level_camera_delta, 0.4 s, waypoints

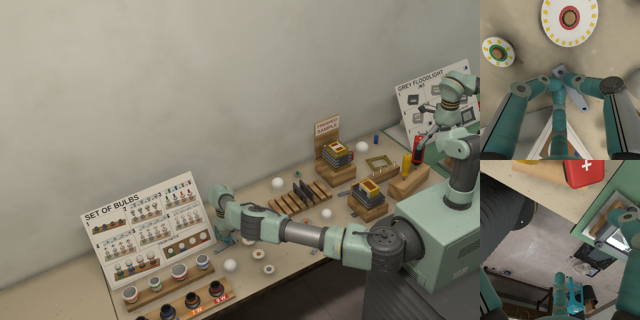R 626 1082 1330, 0 100 0, 90 0 44, 142, tips 0 -112 126, 62 35 146, -61 35 146. L -194 1327 1145, 0 100 0, 54 -1 -84, 3, tips 0 14 143, 2 -5 143, -7 -5 142. Base. Camera 1344, -7 63 77, 99 12 0

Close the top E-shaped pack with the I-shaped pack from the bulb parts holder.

R499499500t500500501i500500500m500500500 L507437501501502501522t500477485i472520470m526517476 B500500500
